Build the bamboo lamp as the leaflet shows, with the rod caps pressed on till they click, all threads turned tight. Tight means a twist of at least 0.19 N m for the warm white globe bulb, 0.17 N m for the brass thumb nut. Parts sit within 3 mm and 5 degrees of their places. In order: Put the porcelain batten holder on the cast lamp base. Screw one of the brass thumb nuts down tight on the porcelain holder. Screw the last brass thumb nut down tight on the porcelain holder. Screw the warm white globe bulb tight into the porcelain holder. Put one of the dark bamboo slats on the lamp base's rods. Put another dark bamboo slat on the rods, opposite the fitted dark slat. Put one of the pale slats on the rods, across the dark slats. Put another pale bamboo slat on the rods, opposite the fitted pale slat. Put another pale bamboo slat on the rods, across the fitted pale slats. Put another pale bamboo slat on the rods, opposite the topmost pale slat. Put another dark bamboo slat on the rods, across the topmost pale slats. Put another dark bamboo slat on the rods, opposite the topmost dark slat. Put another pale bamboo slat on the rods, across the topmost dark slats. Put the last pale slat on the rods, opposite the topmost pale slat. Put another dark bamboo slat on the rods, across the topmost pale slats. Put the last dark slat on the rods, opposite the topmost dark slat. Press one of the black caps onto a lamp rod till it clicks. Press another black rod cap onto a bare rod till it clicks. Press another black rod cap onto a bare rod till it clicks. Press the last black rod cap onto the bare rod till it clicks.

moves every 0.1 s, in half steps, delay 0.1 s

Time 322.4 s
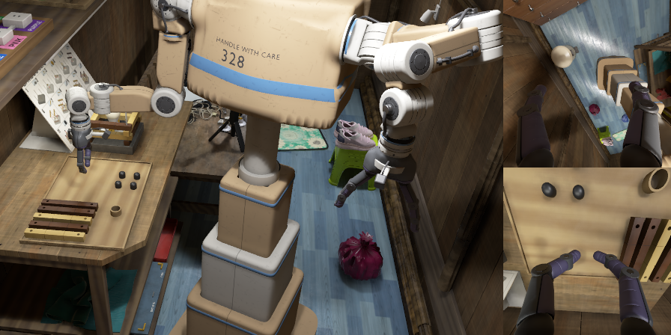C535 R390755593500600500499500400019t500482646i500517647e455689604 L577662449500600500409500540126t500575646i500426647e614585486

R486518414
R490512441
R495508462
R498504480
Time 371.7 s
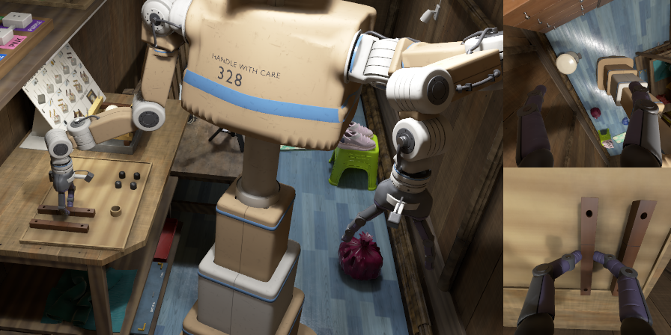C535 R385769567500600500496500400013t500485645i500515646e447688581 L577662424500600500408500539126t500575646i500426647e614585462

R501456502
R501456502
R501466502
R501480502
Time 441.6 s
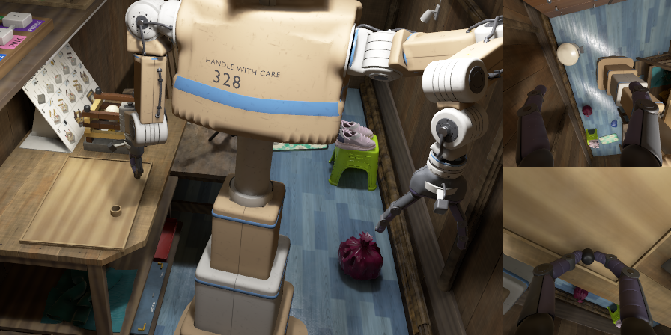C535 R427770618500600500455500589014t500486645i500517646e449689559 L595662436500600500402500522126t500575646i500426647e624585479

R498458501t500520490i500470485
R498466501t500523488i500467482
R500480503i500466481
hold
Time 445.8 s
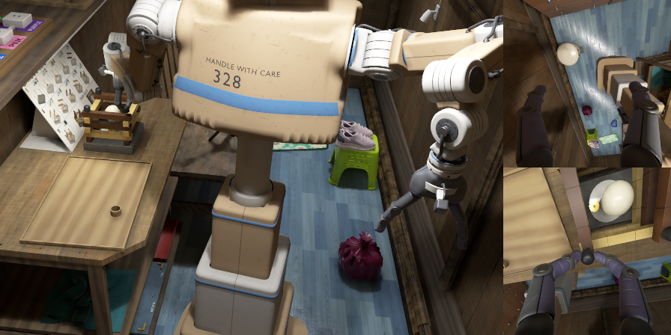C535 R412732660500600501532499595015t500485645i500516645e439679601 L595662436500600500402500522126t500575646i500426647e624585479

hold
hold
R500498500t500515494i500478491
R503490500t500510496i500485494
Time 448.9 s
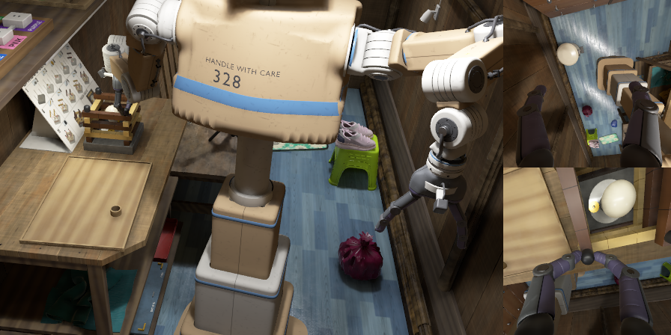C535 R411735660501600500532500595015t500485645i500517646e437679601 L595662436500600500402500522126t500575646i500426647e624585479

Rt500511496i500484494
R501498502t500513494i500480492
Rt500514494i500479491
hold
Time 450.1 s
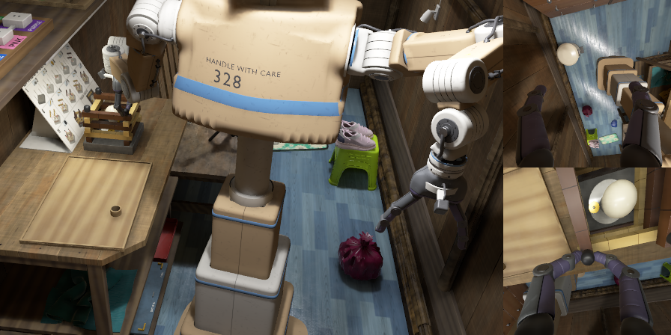C535 R411736660500600501532499595015t500485645i500517645e437679600 L595662436500600500402500522126t500575646i500426647e624585479

Rt500519491i500473487
R501502502t500521490i500470485
R500492500t500523488i500467482
R500492500
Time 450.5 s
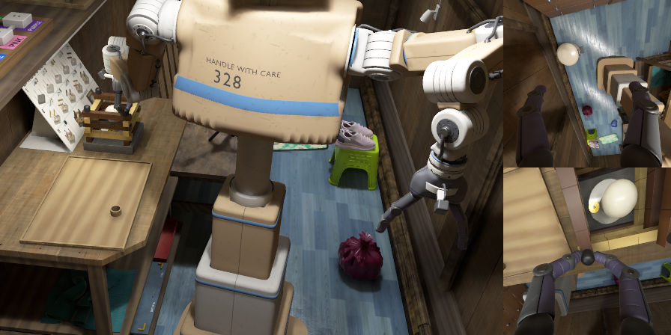C535 R411736660500600501532499595014t500486645i500516645e437679600 L595662436500600500402500522126t500575646i500426647e624585479

hold
hold
hold
R501496502t500512495i500482493
Rt500499500i500499500
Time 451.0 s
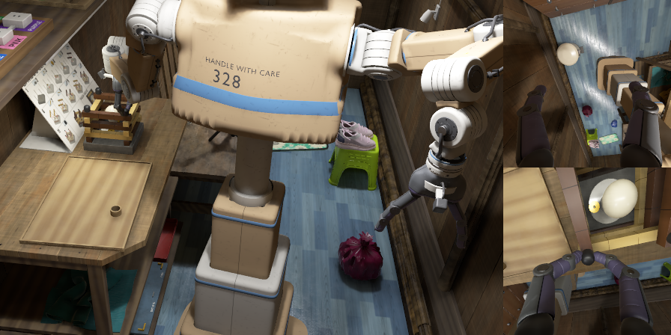C535 R411735660501600500532499595014t500486645i500516645e437679600 L595661436500600500402500522126t500575646i500426647e624585479

R501494502t500498500i500502500
R501494502t500498500i500502500
R501490502
R501490502
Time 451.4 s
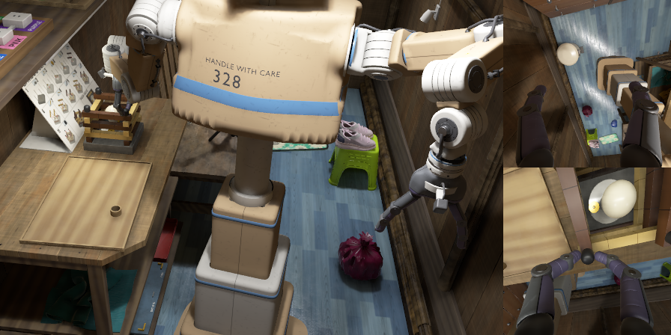C535 R411735660501600500532499595020t500483646i500519646e437679601 L595662436500600500402500522126t500575646i500426647e624585479

R500492500
hold
hold
hold
R501482502
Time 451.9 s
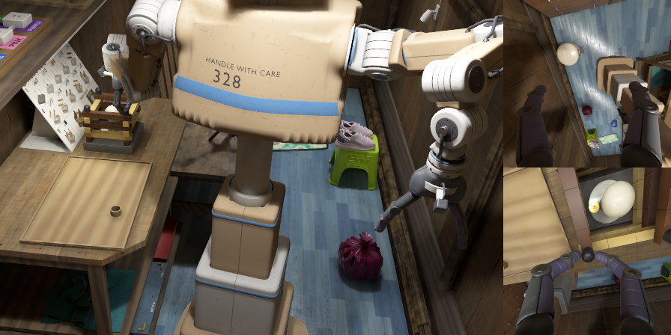C535 R411733660501600500532499595020t500483645i500519646e438679601 L595662436500600500402500522126t500575646i500426647e624585479

R500468497
R505472479t500498500
R509484457t500497500i500501500
R511500429i500501501
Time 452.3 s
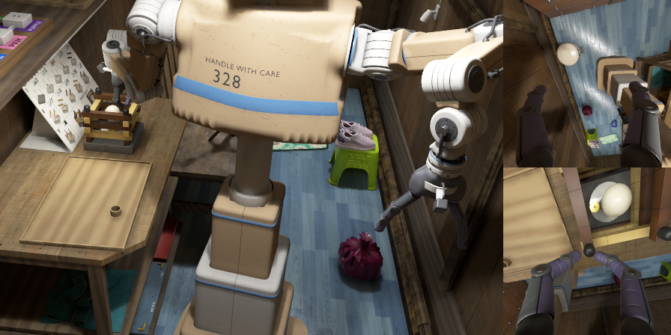C535 R412729658501600501532499595020t500482645i500519646e441679601 L595662436500600500402500522126t500575646i500426647e624585479

R513512405t500498501
R515520389i500501501
R515524389t500499500
R515526394
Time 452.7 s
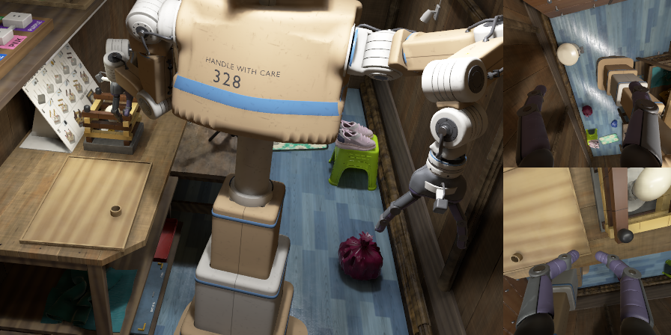C535 R414731637501600501532499595025t500479646i500521647e456687586 L595662436500600500402500522126t500575646i500426647e624585479

R513524405
R510518427
R505512452
R501506477
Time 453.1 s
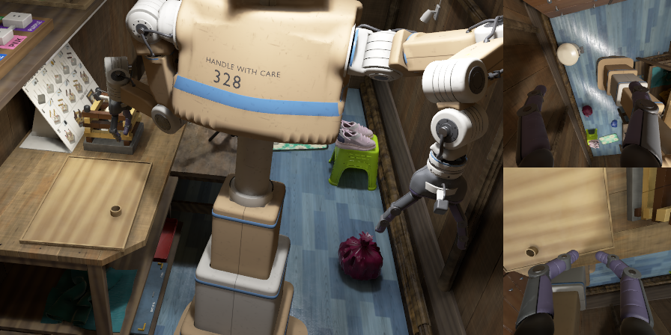C535 R417735620501600501532499595026t500479646i500521647e464688578 L595662436500600500402500522126t500575646i500426647e624585479

R499502496498500501500
hold
hold
hold
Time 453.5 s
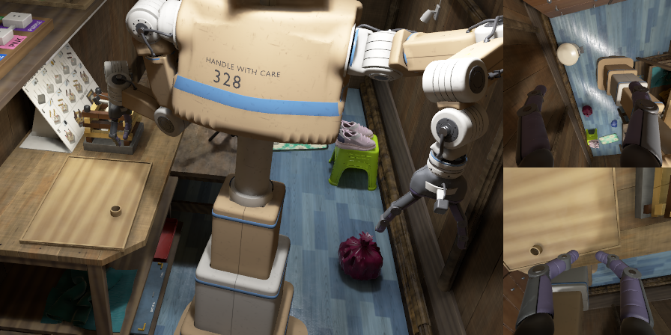C535 R417736616500600500532500595026t500479646i500521647e465688575 L595662436500600500402500522126t500575646i500426647e624585479

hold
hold
R501500504
hold
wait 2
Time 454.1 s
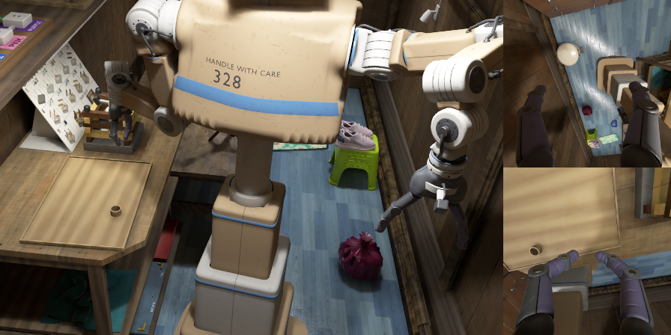C535 R417737617500600500532500595026t500479646i500521647e465688575 L595662436500600500402500522126t500575646i500426647e624585479

hold
hold
hold
hold
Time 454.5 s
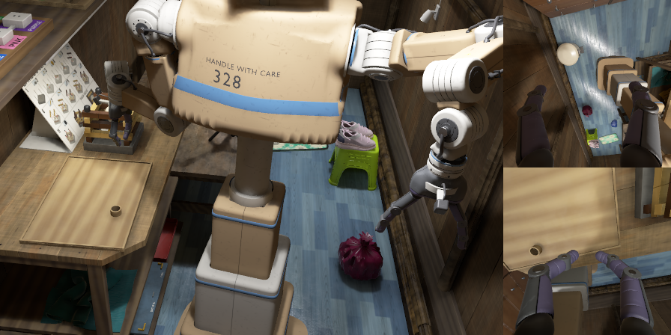C535 R417737617500600500532500595026t500479646i500521647e465688575 L595662436500600500402500522126t500575646i500426647e624585479

hold
hold
hold
hold
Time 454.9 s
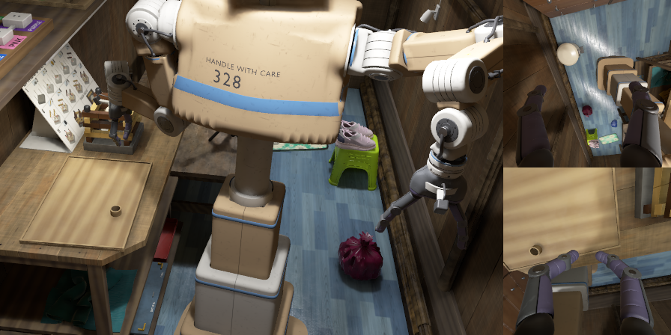C535 R417737617500600500532500595026t500479646i500521647e465688575 L595662436500600500402500522126t500575646i500426647e624585479

done
